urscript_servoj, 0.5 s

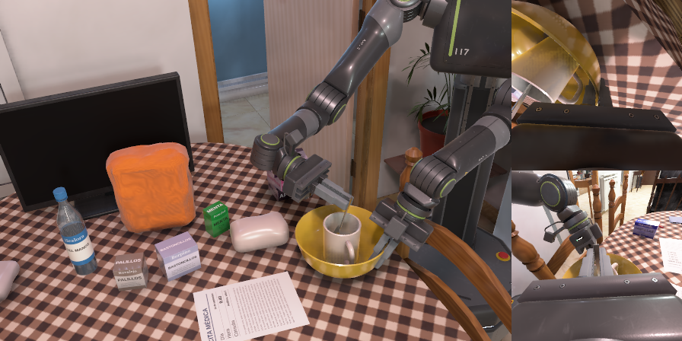R joints 41 27 52 99 -84 97, 674 -219 163, 25 94 -24, 97 -25 0, 9. L joints 68 -17 17 13 -54 12, 703 -139 52, 33 -37 -87, 25 92 -30, 4. Torso joints 702. Camera 1444 -18 761, -74 -39 -55, -42 90 -6
servoj([0.7146, 0.4749, 0.9052, 1.7337, -1.4599, 1.6919]) # right
rq_move(234) # right
servoj([1.1940, -0.3008, 0.3008, 0.2316, -0.9371, 0.2181]) # left
rq_move(246) # left
set_torso([0.702])

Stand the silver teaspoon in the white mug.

servoj([0.7196, 0.4475, 0.7722, 1.7279, -1.4623, 1.5621]) # right
rq_move(197) # right
servoj([1.1974, -0.3012, 0.2941, 0.2302, -0.9340, 0.2229]) # left
rq_move(254) # left
